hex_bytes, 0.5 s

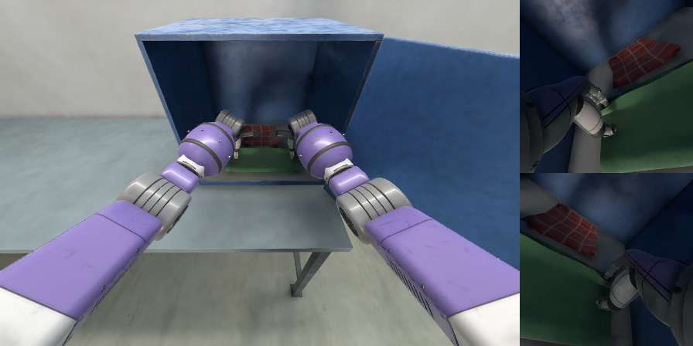R 133 443 568, 5 100 6, 16 -7 98, 34, tips 15 22 124, 21 71 125, 4 71 125, -12 71 122. L -100 443 566, -4 100 6, 19 7 -98, 34, tips 15 -23 124, 21 -71 125, 4 -72 125, -12 -72 121. Base. Head 0 45. Camera 1307, 0 71 71, 100 0 0

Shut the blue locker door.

7FD80A78A7D7807802A4B80080080080080080080080080080080080080080478F82F7EC800A6E800800800800800800800800800800800800800800800800800
